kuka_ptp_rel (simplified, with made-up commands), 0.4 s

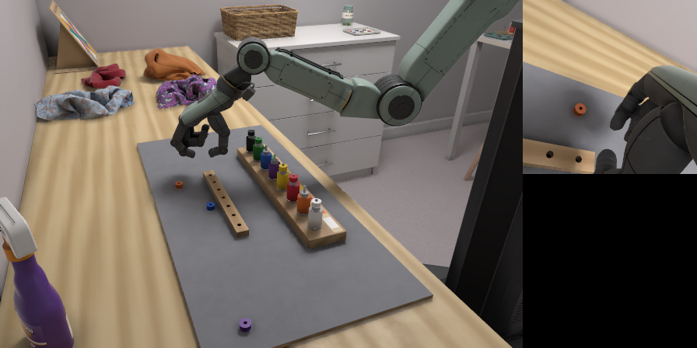R joints 16 26 88 3 -77 1, 727 -153 60, 1 5 -100, 96 -27 0, 15, tips 22 32 129, 23 81 131, 8 52 89, -13 49 79. Torso joints 617. Camera 866 746 512, -26 -83 -48, -95 30 0

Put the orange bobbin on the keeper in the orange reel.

PTP_REL {A1 -4.58, A2 5.74, A3 -15.09, A4 -6.00, A5 9.41, A6 9.60}
GRIP(15.3)
